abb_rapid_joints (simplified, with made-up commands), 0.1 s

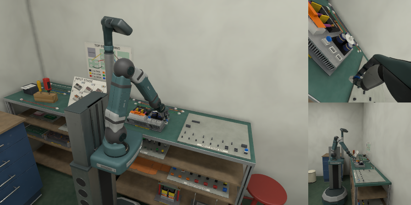R joints -69 5 138 -8 -21, 217 417 128, 26 7 -96, 7 99 9, 0, tips 15 38 124, 16 54 125, 7 45 63. Torso joints 608. Base. Camera 510 -732 867, -29 84 -45, 94 34 4
MoveAbsJ [-69.1,5.4,138.4,-8.3,-21.2], v10, fine, tool0;
g_MoveTo 0.0;
Set_thumb [15.1,37.7,123.7];
Set_index [16.3,54.3,125.2];
Set_middle [6.5,44.6,62.6];
Set_torso [607.9];
Set_base [0.0,0.0,0.0];

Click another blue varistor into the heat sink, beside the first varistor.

MoveAbsJ [-69.0,5.5,138.3,-8.3,-21.2], v300, fine, tool0;
Set_thumb [15.8,44.1,122.0];
Set_index [17.2,47.1,122.9];
Set_middle [6.5,44.6,62.4];
Set_base [-45.7,0.0,0.0];
